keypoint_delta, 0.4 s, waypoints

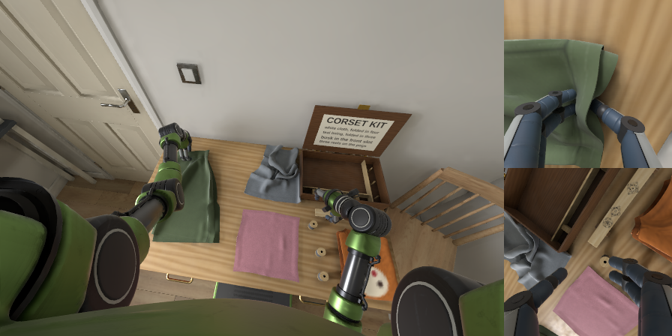R 272 697 264, 3 97 25, 53 20 -82, 60, tips 0 -39 145, 12 38 147, -12 38 147. L -340 851 615, 0 100 -8, 7 8 99, 14, tips 0 8 146, 12 -25 146, -12 -22 147. Base. Head 8 58. Camera 1669, 0 85 53, 100 0 0

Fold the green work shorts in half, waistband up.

R500500500497499504502501497t500499500i500500500m500500500 L501504498499499487501502515t500477486i500520494m500521493 E499500
